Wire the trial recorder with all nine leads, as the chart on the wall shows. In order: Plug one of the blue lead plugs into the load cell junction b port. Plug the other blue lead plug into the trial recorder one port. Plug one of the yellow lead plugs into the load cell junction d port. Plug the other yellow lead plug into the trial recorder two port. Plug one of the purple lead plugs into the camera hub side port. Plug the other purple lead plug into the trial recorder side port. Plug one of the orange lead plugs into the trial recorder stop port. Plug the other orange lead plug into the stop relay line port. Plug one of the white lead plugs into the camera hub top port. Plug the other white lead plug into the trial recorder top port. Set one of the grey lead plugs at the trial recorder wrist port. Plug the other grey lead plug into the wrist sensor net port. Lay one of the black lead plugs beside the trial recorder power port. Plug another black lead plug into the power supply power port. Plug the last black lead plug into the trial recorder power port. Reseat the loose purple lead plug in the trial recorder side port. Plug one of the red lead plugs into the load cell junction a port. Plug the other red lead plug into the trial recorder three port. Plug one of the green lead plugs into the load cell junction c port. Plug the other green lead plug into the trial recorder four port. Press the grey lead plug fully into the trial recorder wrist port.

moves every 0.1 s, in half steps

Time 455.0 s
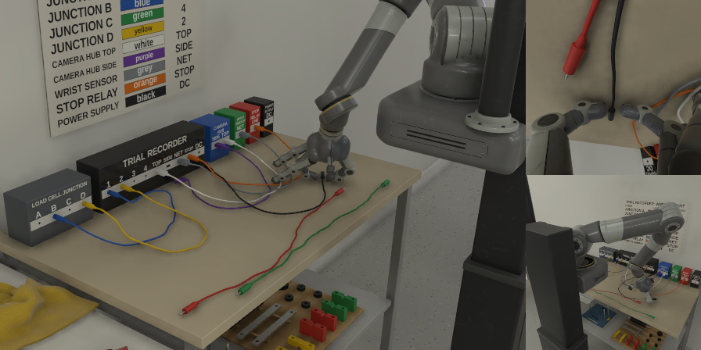C523 R543688684497591542400495504019t500478657i530625656m500520660r470624657e598545679

Rt500498502i500500501
Rt500504501m500496500
hold
Rm500495501
Rt500503500m500495500
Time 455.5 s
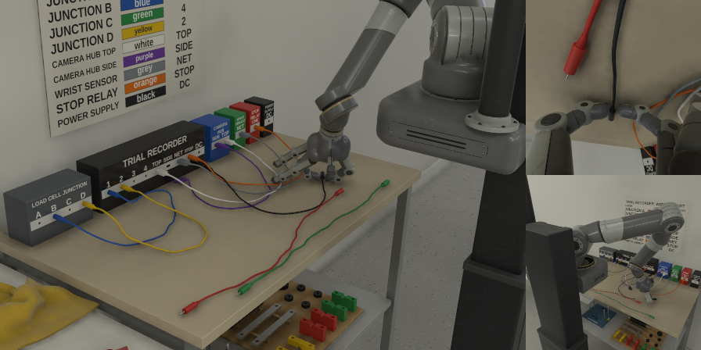C523 R544688684497591542400495504012t500481657i530626656m500517660r470624657e598545679

Rt500503501m500495500
Rm500495500
Rt500503501m500495500
Rt500503501m500495500
Rt500504501m500495500
